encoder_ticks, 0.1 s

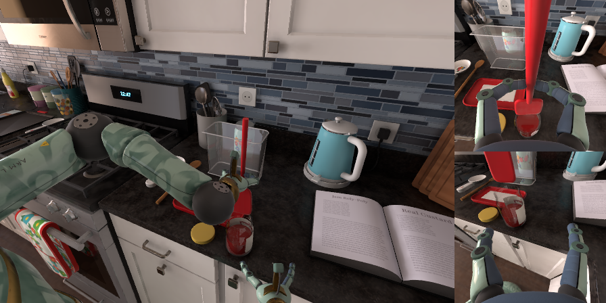R joints -19 27 21 139 54 -52 75, 348 -220 1035, 86 36 -35, 39 -92 0, 83, tips 0 -50 96, 0 49 97. L joints 107 -6 -105 94 -146 94 17, 461 -118 1160, 95 7 -30, 7 -100 -3, 6, tips 0 9 84, 0 -8 85. Torso joints 453. Camera 64 -265 1465, 78 37 -51, 43 -90 0
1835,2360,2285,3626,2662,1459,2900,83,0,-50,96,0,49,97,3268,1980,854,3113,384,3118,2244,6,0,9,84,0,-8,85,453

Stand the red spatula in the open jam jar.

1835,2360,2284,3627,2661,1459,2900,83,0,-50,96,0,49,97,3252,1988,849,3116,381,3108,2255,0,0,5,82,0,0,81,454
